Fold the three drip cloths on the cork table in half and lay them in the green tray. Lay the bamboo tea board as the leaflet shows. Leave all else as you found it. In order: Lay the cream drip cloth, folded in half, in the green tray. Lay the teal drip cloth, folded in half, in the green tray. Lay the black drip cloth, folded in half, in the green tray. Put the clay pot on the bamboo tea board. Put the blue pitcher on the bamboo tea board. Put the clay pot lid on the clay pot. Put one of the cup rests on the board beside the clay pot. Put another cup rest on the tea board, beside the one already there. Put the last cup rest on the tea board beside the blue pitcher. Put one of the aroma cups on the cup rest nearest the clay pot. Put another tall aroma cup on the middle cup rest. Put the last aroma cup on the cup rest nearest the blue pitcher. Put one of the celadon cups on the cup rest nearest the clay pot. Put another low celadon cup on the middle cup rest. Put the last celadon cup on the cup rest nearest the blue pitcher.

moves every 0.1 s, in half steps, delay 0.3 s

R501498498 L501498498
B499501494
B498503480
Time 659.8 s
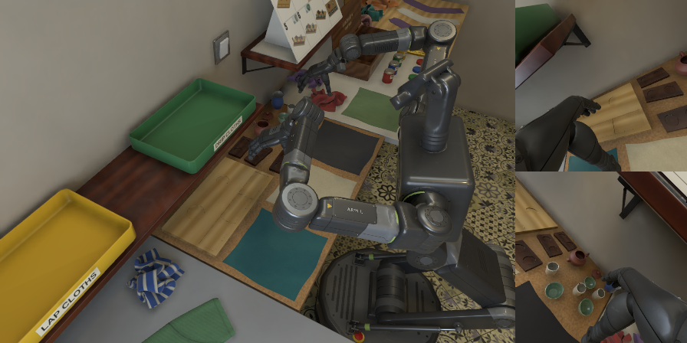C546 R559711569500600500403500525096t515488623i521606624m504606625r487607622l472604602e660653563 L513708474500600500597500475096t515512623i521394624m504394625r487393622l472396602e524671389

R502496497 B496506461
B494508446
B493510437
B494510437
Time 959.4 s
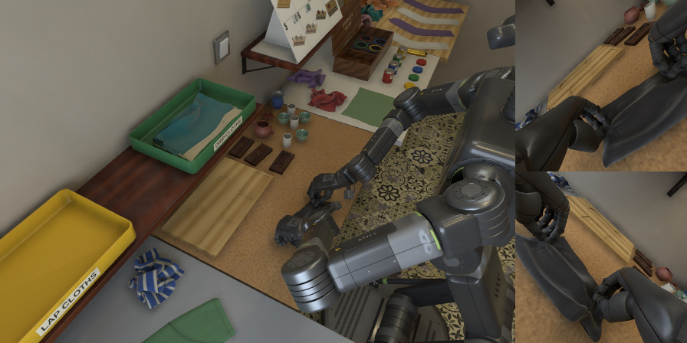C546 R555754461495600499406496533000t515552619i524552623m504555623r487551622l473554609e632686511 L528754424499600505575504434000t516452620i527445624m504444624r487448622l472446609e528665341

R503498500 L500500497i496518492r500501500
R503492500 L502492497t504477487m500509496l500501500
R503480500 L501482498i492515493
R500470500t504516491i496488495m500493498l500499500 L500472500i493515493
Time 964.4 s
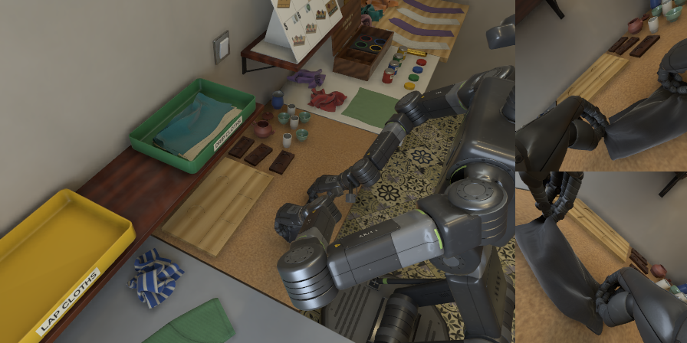C546 R556754460491600501408491538000t516547618i520560623m504562623r487564622l472566609e634689510 L528740425499600504575503434000t513450620i524446625m504442625r487450622l472448609e526657338

R507500498t503517491i499483494
Rt503518491m500492498r500497500l500498500
R506502499t502517491m501492497l500498500
Rt502514493i499484494m501493498r500498500l500497500
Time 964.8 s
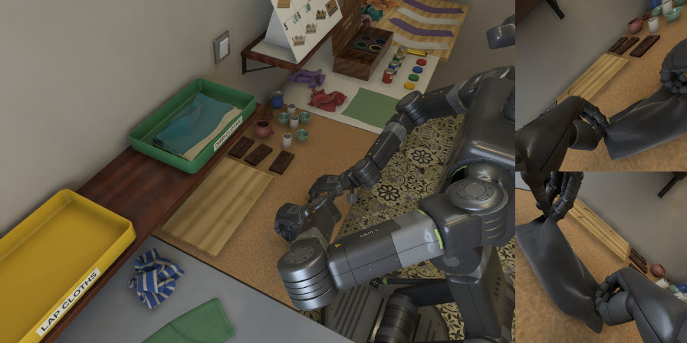C546 R557754460491600501408491538000t516548619i521560624m504561624r487559622l472561609e634689510 L527740425499600504575503434000t513450620i524446625m504442625r487450622l472448609e526657338

Rt502511495i499485495m501494498r500498500
Rt501508497i499487496m500495499
Rt501506498i500488496
R503502500t501505499i500489497m500496499
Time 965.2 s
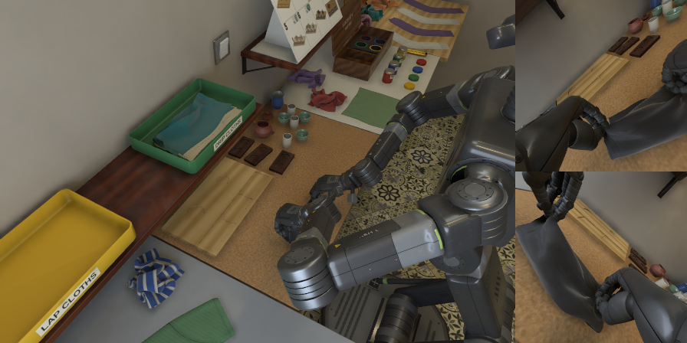C546 R557754460491600501408491538000t516549619i521560625m504559624r487556622l472558609e634689510 L527740425499600504575503434000t513450620i524446625m504442625r487450622l472448609e526657338

R503500500t500497501i500494498m500498499r500502500l500502500
R503498500500500497500t499487504i500502500m500503501r500507500l500507500
R503496500498500496500t499484504i500505500m500505501r500508500
R502494501498500496500t499483504i500508501m500507501r500507500l500507500
R500494503498500496500t499484502m500506500r500505500l500505500
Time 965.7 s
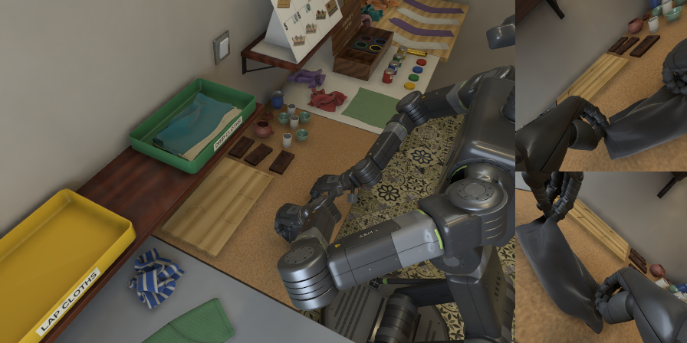C546 R557754460491600501408491538000t516547620i521558625m504558624r487555622l472557609e634689510 L527740425499600504575503434000t513450620i524446625m504442625r487450622l472448609e526657338

R500494503t499486501i500504500m500504500r500504500l500504500
R503496502498500496500
R506498502t500499500i500501500
R507498500498500496500t501504500
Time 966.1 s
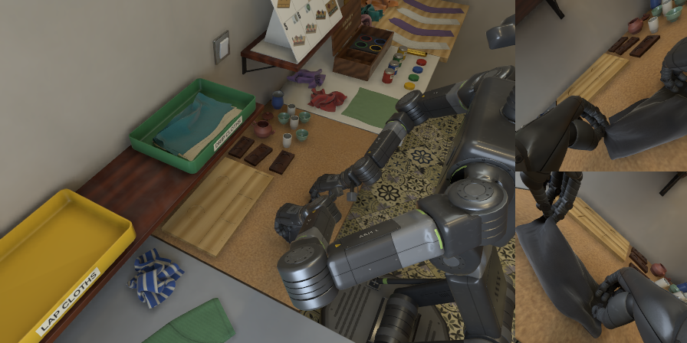C546 R557753461493600500408494538018t515530624i521564625m504564625r487564622l472566609e634688510 L528740425499600504575503434000t513450620i524446625m504442625r487450622l472448609e526657338

R510500500t501508499i500499500m500499500r500495500l500496500
R510500500t501512498i500495499m500498500l500495500
R510500500498500499500t501514496i499493498m500496499r500495500
R508500499t501509498r500497499l501497500
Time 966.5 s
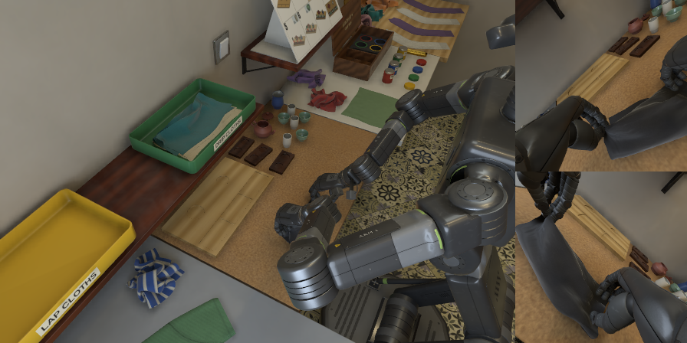C546 R558753461496600499408497538027t515524625i521566625m504566625r487567622l472568609e634688511 L527740425499600504575503434000t513450620i524446625m504442625r487450622l472448609e526657338

Rt500502500i500499500r500497500
Rt499496502l500498500
Rt499495502i500502501m500500501
R503498500501500498500r500498500l500498500
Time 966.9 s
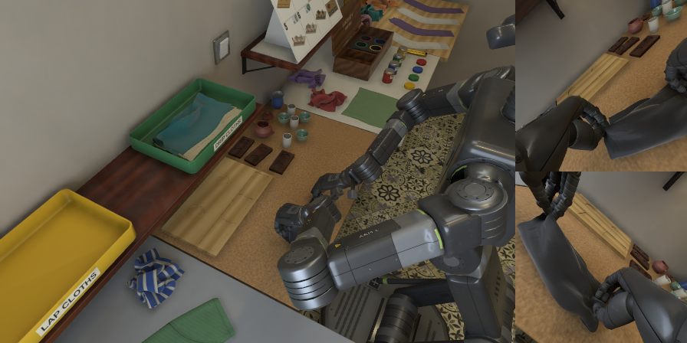C546 R559753461497600498408498538008t516538622i520560624m504563624r487561622l472563609e635688511 L527740425499600504575503434000t513450620i524446625m504442625r487450622l472448609e526657338

hold
Rm500499500l500498500
R500498500t500499500r500499500
hold
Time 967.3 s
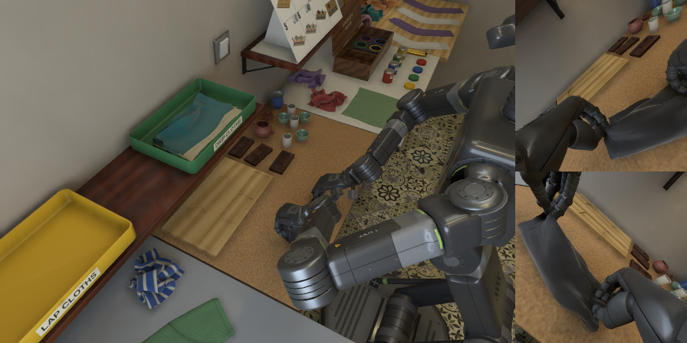C546 R560753461497600498408498538013t515534624i521562625m504562625r487559622l472561609e635688511 L527740425499600504575503434000t513450620i524446625m504442625r487450622l472448609e526657338

Rt500498500
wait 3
R503502500500500503500m500501500l500501500
R506504499501500506500r500503500l500503500
R508504499502500507500t500499501i501501501r500506500l500506500
R511504498504500508500t500500501i501500501r500505500
